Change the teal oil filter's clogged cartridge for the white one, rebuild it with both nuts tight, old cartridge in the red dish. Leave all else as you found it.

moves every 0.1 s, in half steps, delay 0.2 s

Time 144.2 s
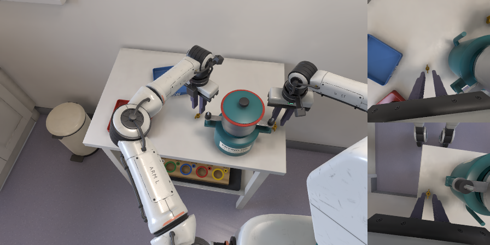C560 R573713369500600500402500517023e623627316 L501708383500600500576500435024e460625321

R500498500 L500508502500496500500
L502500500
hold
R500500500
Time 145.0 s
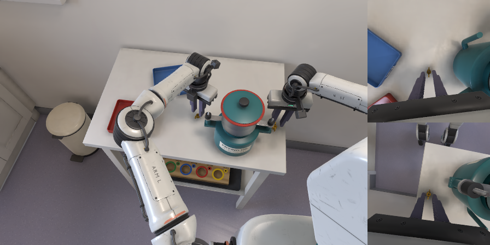C560 R573714369500600500401500515023e624629316 L500714384500600500580500439024e461629323

R500530498 L500530500500502500500
R500520500500502500500 L500520500
R500510502 L500508500
hold
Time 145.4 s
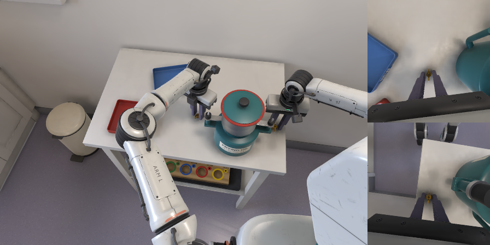C560 R573721369500600500402500518023e623632316 L500721384500600500579500438024e461633323

R500500500 L500500500
R500500500500500500476 L500500500500500500476
hold
hold
hold
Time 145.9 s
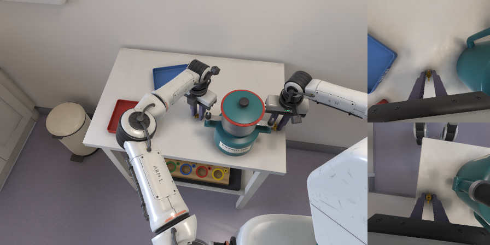C560 R574721369500600500402500519023e623633316 L500721384500600500579500438024e461633323

hold
hold
hold
hold
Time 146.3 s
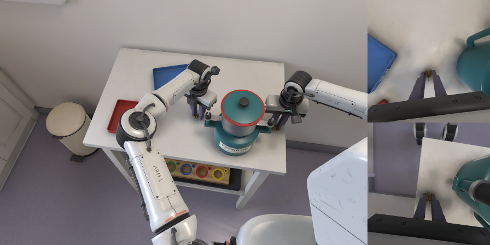C560 R574721369500600500402500519014e623633316 L500721384500600500579500438015e461633323

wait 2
R498486498500496500500 L502486498500490500500
R496466496500488500500 L502468494500476500500
R494434492500476500500 L504436486500450500500
R490408488500464500500 L506412480500424500500
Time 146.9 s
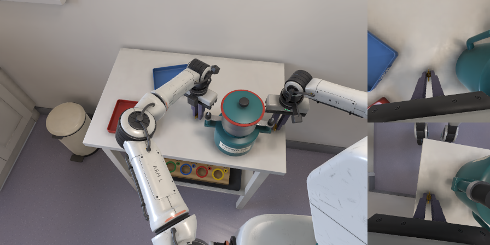C560 R573719369500600500401500516014e623632316 L501719384500600500582500443014e461632323

R486394488500456500500 L508396478500410500500
R486390486500454498500e494444488 L510394474500404500500e492438480
R488390486498454498500e490444486 L510394474498402500500e498436478
R484392484498454500500 L510396474498402498500
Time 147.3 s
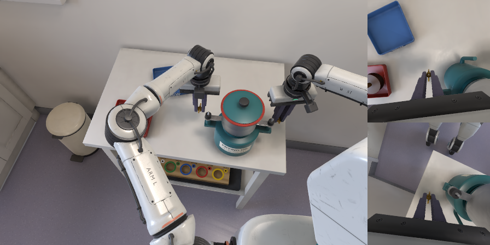C560 R571699366500600500401500488014e625623315 L502700380500600501600500497014e458623320

R474408476500454500500 L512406466498402500500
R464430468500456500500 L516424456498404500500
R458466462500462500500 L521458446500416500500
R458498462498472500500 L521492446500432500500
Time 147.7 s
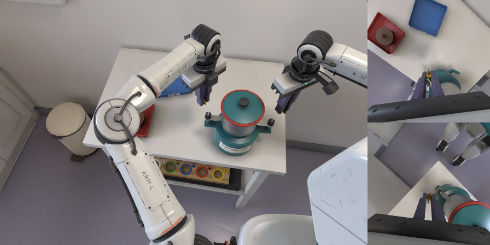C560 R566677362500600500411500454014e622612312 L505678373500600501575500566014e457610315

R472512476498484500500 L514510464498460500500e494486486
R490514492 L506514484498484498500
hold
R502502500
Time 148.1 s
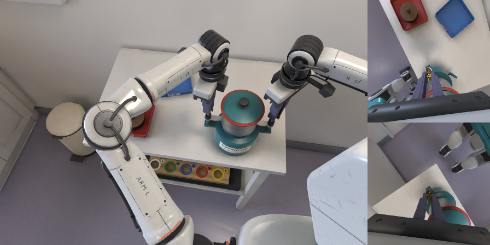C560 R559676355501600500421500438014e619611311 L508676363500600501542499591014e455604310

hold
hold
R500500500
R500504500502500500500 L500506502
R500508500 L500510502498498502500
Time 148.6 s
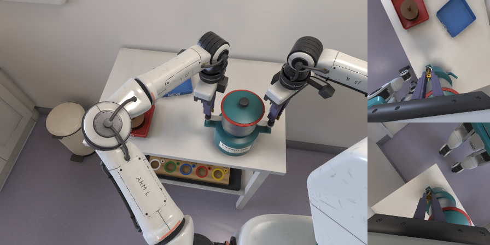C560 R559677355500600500421500439014e620611311 L508677363500600501541499591014e454604310

R500512500 L500512500
R500512500 L500512500500500500500
R500512500 L500510500
R500512500 L500510500
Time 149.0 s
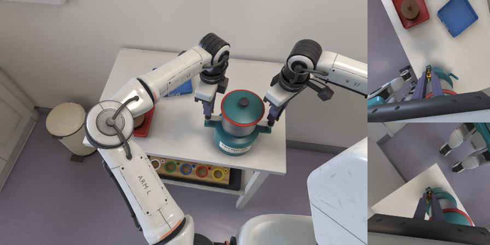C560 R559679355500600500421500439014e620612312 L508679363500600500541501591014e455605311

R500512500 L500512500
R500510500 L500512500
R500510500 L500512500
R500510500500512500500 L500508500500520500500
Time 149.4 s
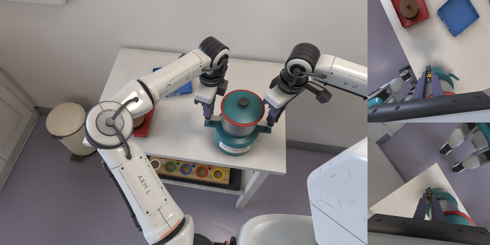C560 R559681355500600500421500439014e621613312 L508681363500600500541500591014e455606311

R500504500500534500500 L500504500500554500500
R498502502500548500500e496488496 L500504500500578500500
R498502500500554500500 L500504500500586500500
R498502500500554500500 L500504500500586500500
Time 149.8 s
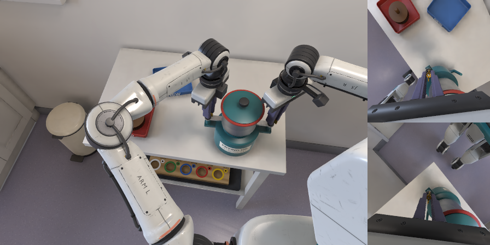C560 R559682355500600500412500453014e621613312 L508682363500600500563500577014e454607311

R498502500500554500500 L500504500500586500500
R498502500500554500500 L500504500500588500500
R498502500500554500500 L498504500500588500500e498508502
R498502500500540500500 L498502500498566500500
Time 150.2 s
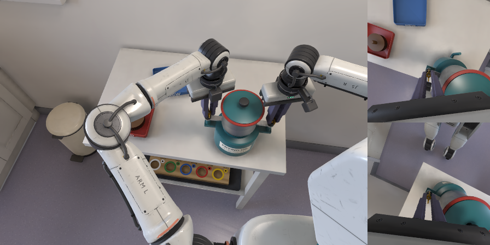C560 R559682355500600500400500492014e620611311 L508682363500600500597500523014e453610312

R498502500500520500500 L498502500498532500500
hold
hold
R500500500500500500500 L500502500500500500500
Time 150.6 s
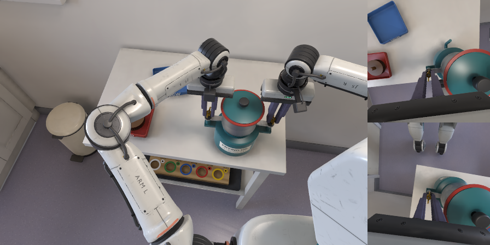C560 R559682355500600500401500517014e620610311 L508682363500600500599500484014e453612313

hold
hold
hold
R498500500500500500515 L498504500500500500516
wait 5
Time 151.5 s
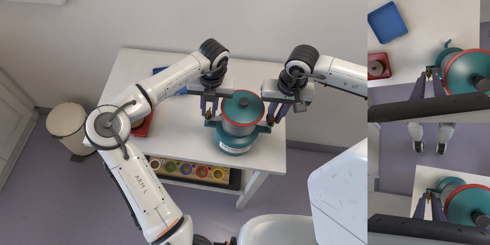C560 R559682355500600500401500517027e620610311 L508683363500600500599500484030e453612313

hold
R502500500 L500498502
R504500502500498500500 L498496500
R506500526 L494498474
R509500554 L491500446
R521502546 L477500452
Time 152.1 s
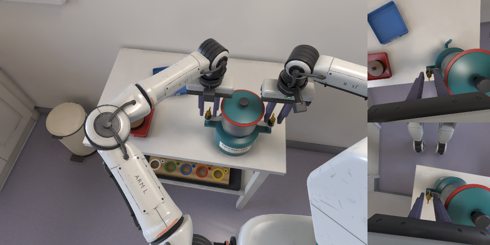C560 R559682355500600500401500516029e620610311 L508682363500600500599500484030e453612313

R536500522 L462500476
R544500500 L456500500
R544500482 L458500518
R524500462 L478500540
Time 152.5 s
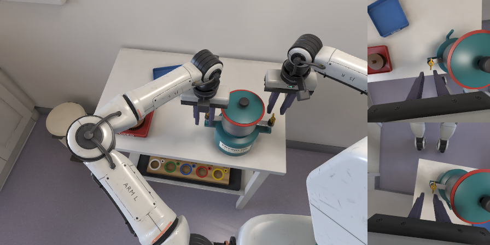C560 R564682364500600500401500516029e619613312 L503682354500600500599500484030e445613307

R501500442 L499500558
R487500440e518478486 L513502560
R483500450 L517502550
R476500468 L524500532e534492522
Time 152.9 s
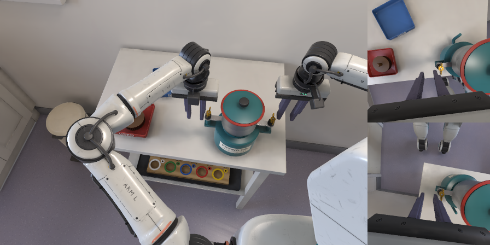C560 R569682356500600501401500516029e629610310 L498682362500600499599500484030e446614309

R468500484 L532500516
R466500500 L532500500
R466500510 L530500488
R474500526 L524500472
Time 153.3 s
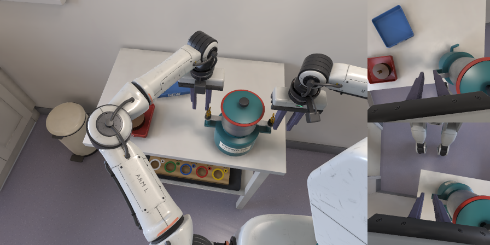C560 R565682348501600501401501516029e628607309 L503682370500600499599500484030e454613314

R488502540 L514500460
R501502546 L499500454
R511500550 L486500456
R524500536 L474502470
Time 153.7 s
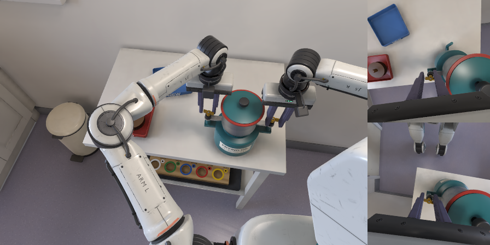C560 R560682352501600499401501516030e621610311 L508682366499600500599501484030e453612313

R532500518 L468500482
R536500502 L466500498
R534500488 L466500512
R528500472 L476500528
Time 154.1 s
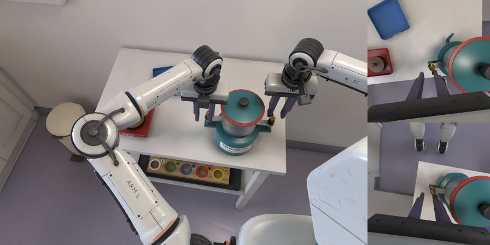C560 R563682360500600500401500516030e621612312 L504683358500600500599500484031e446613309

R514500458e532482486 L490500540
R499500454e520480486 L503500546
R487502454 L511500546
R476500468 L522500532
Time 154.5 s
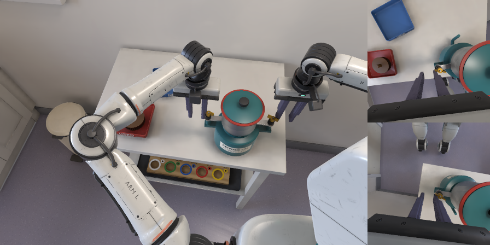C560 R569682355500600501401500516029e629609309 L499683363500600499599500484030e446614309

R468500482 L532502516e530490516
R464500498 L534500502
R466500510 L532500488
R476500526 L524500472
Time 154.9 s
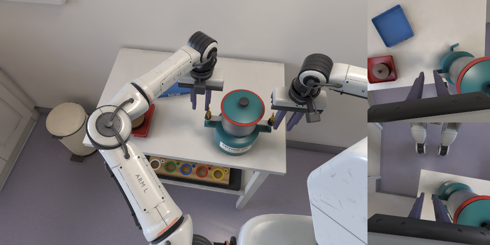C560 R565683348501600501401500516029e628607309 L503683370500600499599500484030e453613314

R490500540 L512500460
R503500548 L498500456
R513500550 L489500454
R524504540 L474502468
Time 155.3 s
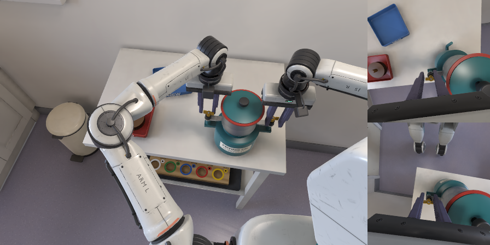C560 R559682353501600499401501516029e621610311 L508683365500600500599500484030e453612313

R534504526 L464502486
R540504508 L452502499
R546500493 L442502509
R550500477 L440502527
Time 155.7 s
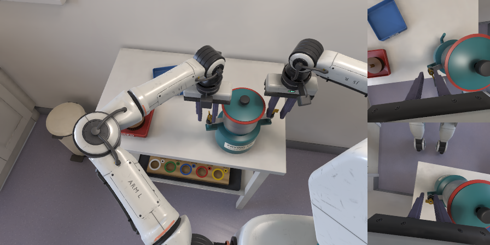C560 R562683360498600499401498515032e621612312 L507682358502600501599498483034e447613309

R554500471e540478484 L444502541
R558500481e528478486 L448502535
R560500495 L450502521
hold
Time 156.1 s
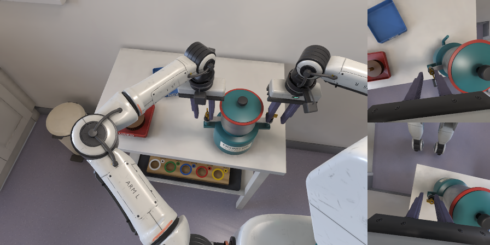C560 R561683354493600500401493512036e627611310 L504683362506600499598494482036e447614309

hold
hold
hold
hold
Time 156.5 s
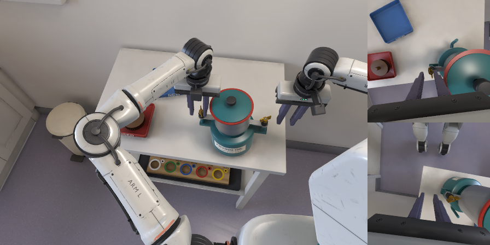C560 R569683353500600500401500516029e629609309 L500683364502600499599498484032e447614310

R496500502
hold
hold
hold
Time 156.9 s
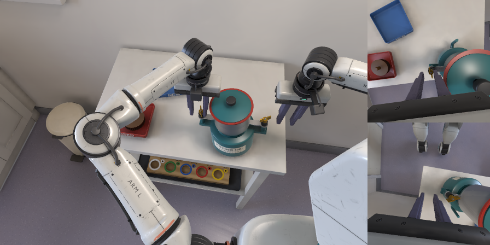C560 R569683354500600500401500516029e629609309 L500683364501600499599498484032e447614310

R492500482 L496502522
R482500466 L504502538
R474500472 L514502534
R468502488 L520504522
R466502504 L522504506
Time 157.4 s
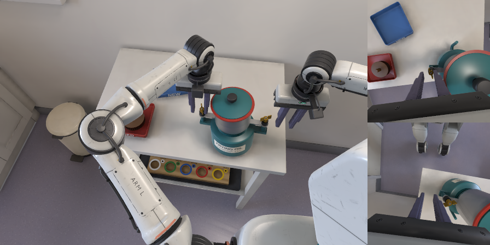C560 R567683350500600500401500516029e629608309 L501682367501600499599499484031e450614312

R468502516 L516504492
R480500530 L518502472
R492498538 L512498462
R496500526 L506500474
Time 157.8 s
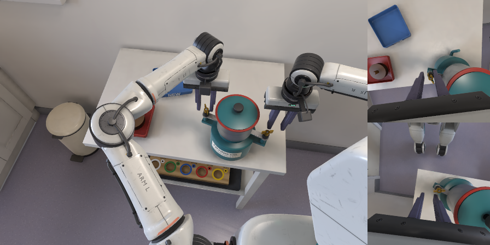C560 R560683350501600500401501516029e623609310 L506683368500600499599500485030e454613315

hold
L506500496
R502498500 Le504492498
hold
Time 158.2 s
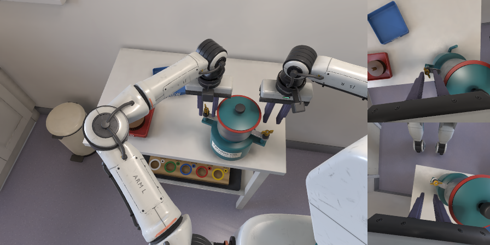C560 R559683355500600500401501516029e619611311 L507683364500600500599500485030e452613313

R500498500500500500470 L506500496500502500470
hold
hold
hold
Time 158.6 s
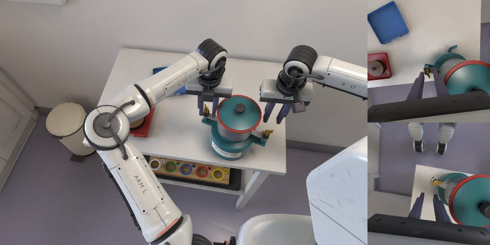C560 R559683355500600500401500516029e619611311 L507683364500600500599500485030e452612313

hold
hold
L514500494498508498500
L514500494498546498500
